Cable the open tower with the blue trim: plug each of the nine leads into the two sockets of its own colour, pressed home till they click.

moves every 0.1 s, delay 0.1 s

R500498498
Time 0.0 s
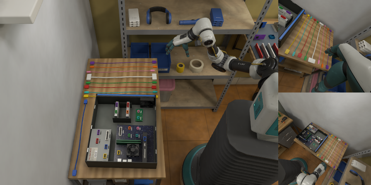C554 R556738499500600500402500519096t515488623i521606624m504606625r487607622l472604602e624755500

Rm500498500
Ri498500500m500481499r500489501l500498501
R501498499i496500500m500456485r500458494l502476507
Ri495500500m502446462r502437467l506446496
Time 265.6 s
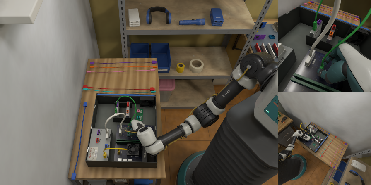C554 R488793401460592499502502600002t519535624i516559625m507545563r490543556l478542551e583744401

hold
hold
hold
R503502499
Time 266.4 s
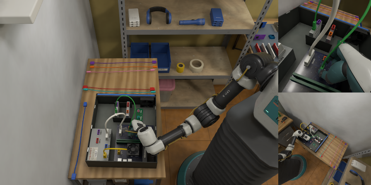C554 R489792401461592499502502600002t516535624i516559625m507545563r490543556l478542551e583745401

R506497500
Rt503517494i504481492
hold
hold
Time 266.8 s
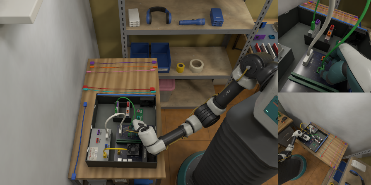C554 R490792401461592499502502600002t513535623i518559625m507545563r490543556l478542551e584745402

R501498499
Rt505517494
hold
R501498500t506517494
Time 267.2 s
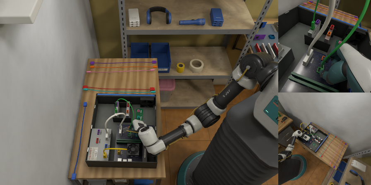C554 R490792401461592499502502600001t512535623i520558625m507545563r490543556l478542551e584745401

Rt507516495
R501496500t507515495i499484493
R501494500
R505494500t505514496i499485494
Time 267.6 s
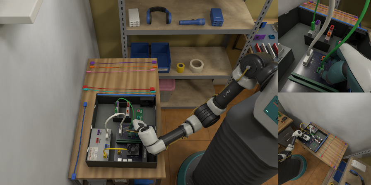C554 R490791401461592499502502600002t516534624i518558625m507545563r490543556l478542551e584745402

R510496500t503514496i501486495
R511497499t501514496i502487496
hold
Rt500513496i502487495
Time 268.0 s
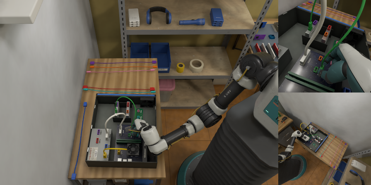C554 R493790401461592499502502600003t518534624i516559625m507545563r490543556l478542551e587746402

hold
hold
Rt499513496
R500499500501499500500t500516494i503484494
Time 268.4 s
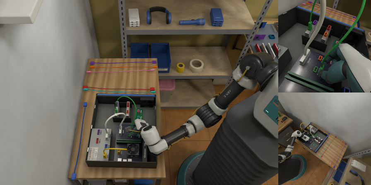C554 R493790401461592499502502600003t518534624i516559625m507545563r490543556l478542551e587747402

R495500501501495500500t500518494i503482493
R490502502502491500500t501518493
R488503503502489500500
R490502502502490500500
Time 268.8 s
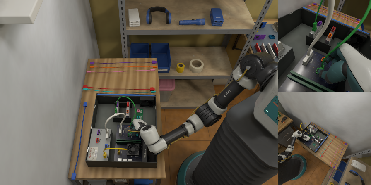C554 R490791402462592498493500600002t517534624i516559625m507545563r490543556l478542551e586746403

R495500501501494501500
hold
R501498499
hold
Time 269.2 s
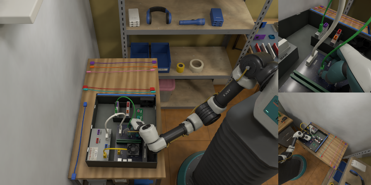C554 R488792402461592496486498599002t517534624i516559625m507545563r490543556l478542551e586747405

hold
R501499500
R501500499500500499500t500518494
R501501499
R501502499
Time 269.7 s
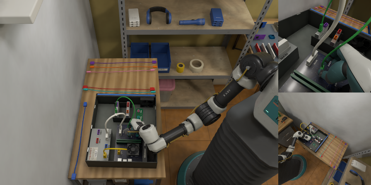C554 R488792402462592496486499599002t517534624i516559625m507545563r490543556l478542551e586746404

R502503500
R502505500
R504505500
R506505500
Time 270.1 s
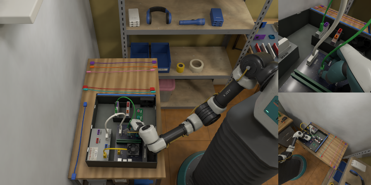C554 R487793402462592496486499599002t517534624i516558625m507545563r490543556l478542551e586746404

hold
hold
Rt498518493i503481492
hold
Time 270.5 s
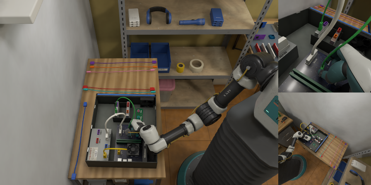C554 R488793402461592496486499599002t517534624i516559625m507545563r490543556l478542551e586747404

hold
R503506500t499522491i504478490
R503509499t501533484i507468482l500500501
R503510499t501535483i507466481
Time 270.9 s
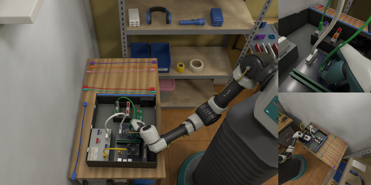C554 R488793402461592496486499599002t517534624i516558625m507545563r490543556l478542551e586747404

R503511499i505466480
R502511499t501535482l501500500
R503513499
Rt503536482i506467481
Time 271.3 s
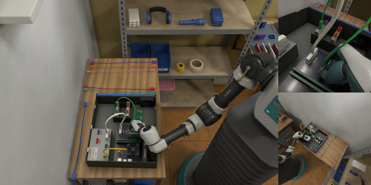C554 R488795401461592496486498599002t517535624i517558624m507545563r490543556l478542551e586747404

hold
hold
R502508499
R502505499
R502502499
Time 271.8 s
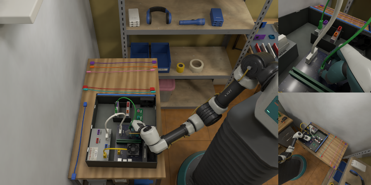C554 R489795401461592496486498599001t518535624i517558625m507545563r490543556l478542551e586747404

R502500499t501528488i504474487
Rt500510497i501491497
Rt500499500i500501500
Rt500497500i499503500
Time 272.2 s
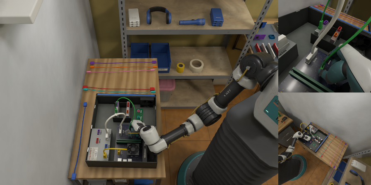C554 R489794401462592496486499599002t517534624i517558625m507545563r490543556l478542551e587747404

Rt500496500i500504500
hold
Rt500497500m500500501
Rt499498500i499501500m500499505r500500503l500500503
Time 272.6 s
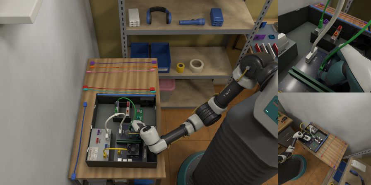C554 R489795401462593496486499599008t517530624i516563625m507545563r490543556l478542551e587747404

R501497500t498499500i499501500m500500506r500498506l501498505
R501494500i499502500m500499504r500496505l501498506
R501491500m500498504r500498505
R501486499m500499504r500499504l500500502
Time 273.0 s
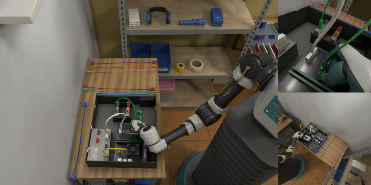C554 R489794401462593496486499599011t516529624i516564625m507544568r490541561l479540556e587747404

R502483500m500499503r500500502l500500502
R511484503m499500502r500500502
R521488507m499501502l500499501
R527491509
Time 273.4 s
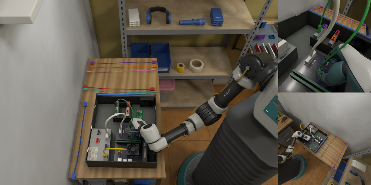C554 R490789402462592496486499599010t516529624i515565625m507542572r490540565l478540559e588747405

R528491509
R527491508
R525492507m500500501
R516494504
